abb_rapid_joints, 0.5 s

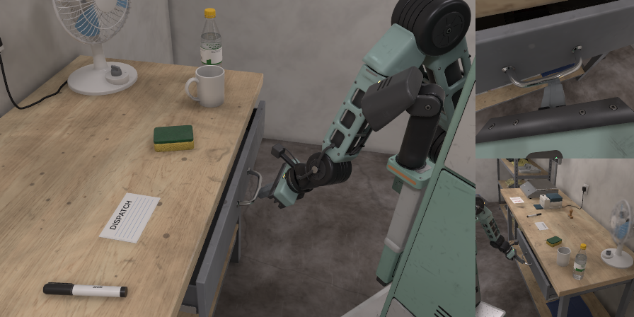R joints -76 25 -1 135 -107 36 136, 459 281 38, 67 28 -69, 55 -81 20, 0. Torso joints 451. Camera -178 766 753, 67 -43 -60, -54 -84 0
MoveAbsJ [-75.7,24.7,-0.6,134.5,-106.6,36.5,136.5], vmax, fine, tool0;
g_MoveTo 0.0;
Set_torso [450.8];

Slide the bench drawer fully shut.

MoveAbsJ [-72.0,31.9,-1.1,126.3,-119.0,40.4,145.5], vmax, fine, tool0;
